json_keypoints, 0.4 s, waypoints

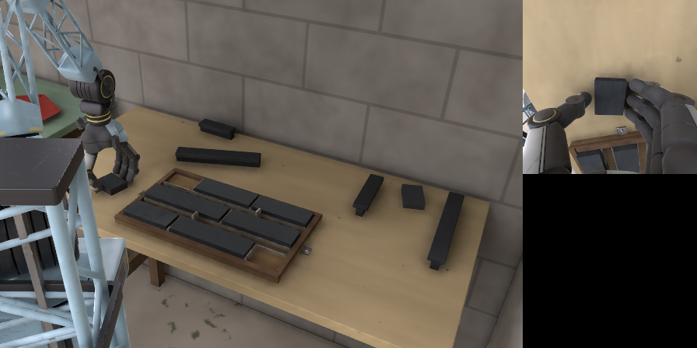R 594 20 31, 3 -2 -100, 75 -66 3, 62, tips 0 -44 176, 30 41 178, 0 41 179, -30 41 179. Base. Camera -621 -352 836, 84 -3 -54, -2 -100 2
{"arm": {"points": [590.4, 22.3, 150.7, 563.2, 47.1, 29.4, 624.7, -6.9, 32.2], "thumb": [0.0, -44.3, 176.1], "index": [30.3, 40.8, 178.1], "middle": [0.0, 41.0, 178.5], "ring": [-30.3, 40.9, 178.5]}, "base": [0.0, 0.0, 0.000]}

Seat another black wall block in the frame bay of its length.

{"arm": {"points": [589.8, 21.9, 147.3, 567.8, 42.7, 26.2, 619.6, -2.9, 28.6], "thumb": [0.0, -39.5, 176.2], "index": [30.3, 31.7, 178.1], "middle": [0.0, 35.1, 178.6], "ring": [-30.3, 29.9, 178.6]}}
